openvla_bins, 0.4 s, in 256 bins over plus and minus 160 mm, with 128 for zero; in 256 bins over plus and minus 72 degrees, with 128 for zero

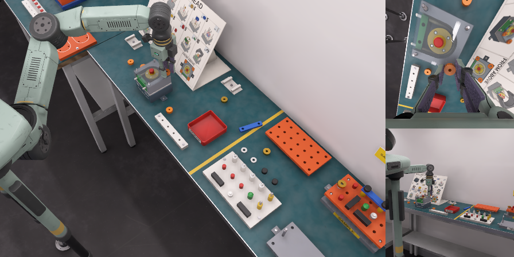R -96 -214 1382, 3 56 83, 53 -71 46, 23. Base. Camera 1144, -3 -56 -83

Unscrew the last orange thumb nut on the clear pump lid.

128 128 128 128 128 127 71 128 128 128
